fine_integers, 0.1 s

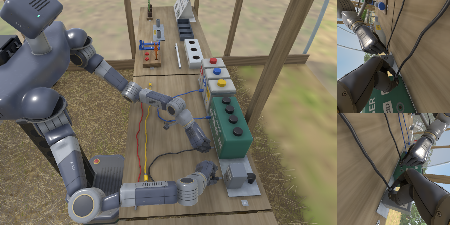R 652 -315 55, 70 1 -72, -1 100 0, 4, tips 15 32 124, 16 57 125, 6 45 63, -10 43 56, -22 41 51. L 650 -167 56, 71 0 -71, -1 100 0, 3, tips 15 -34 124, 16 -59 126, 7 -45 63, -10 -42 56, -22 -42 51. Base. Camera 448 -692 845, 4 69 -72, 100 -5 0
65201,-31482,5534,-109,23689,71,382,1526,3220,12390,1595,5725,12491,649,4479,6272,-1039,4265,5591,-2187,4139,5111,65012,-16675,5606,-75,23559,27,306,1521,-3430,12411,1557,-5938,12562,691,-4535,6290,-991,-4225,5580,-2185,-4225,5057,0,0,0

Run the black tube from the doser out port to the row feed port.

66340,-31404,5665,-97,24046,90,0,1731,4658,11966,1791,4442,12010,635,4484,6321,-1050,4280,5536,-2130,4101,5167,66153,-16667,5487,27,23663,-36,0,1671,-5057,11874,1825,-4240,11947,687,-4540,6287,-1004,-4245,5570,-2148,-4226,5043,-15,-1,3
